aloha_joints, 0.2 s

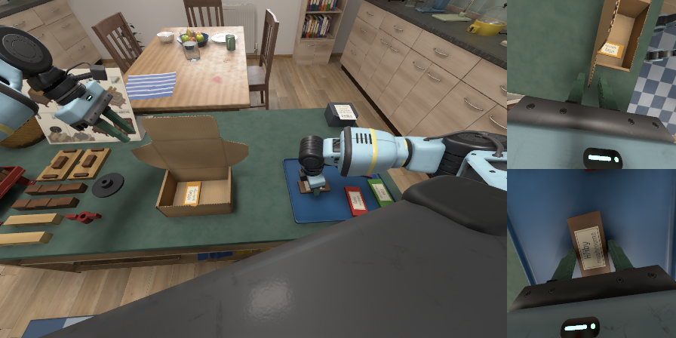R joints 88 56 -88 109 60 -91 160, 423 -347 20, -6 -30 -95, -97 23 -1, 59. L joints 110 28 -67 60 94 -97 -73, 633 194 258, -7 -34 -94, -97 26 -3, 25. Torso joints 402. Base. Head -19 54. Camera 185 -24 577, 56 -19 -81, -32 -95 0
[1.920, 0.491, -1.167, 1.049, 1.641, -1.690, -1.273, 0.23, 1.530, 0.979, -1.537, 1.905, 1.041, -1.591, 2.793, 0.53, 0.402, 0.000, 0.000, 0.000, -0.331, 0.941]

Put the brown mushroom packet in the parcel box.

[1.920, 0.491, -1.167, 1.049, 1.641, -1.690, -1.274, 0.23, 1.531, 0.979, -1.536, 1.904, 1.042, -1.591, 2.793, 0.41, 0.402, 0.000, 0.000, 0.000, -0.328, 0.941]
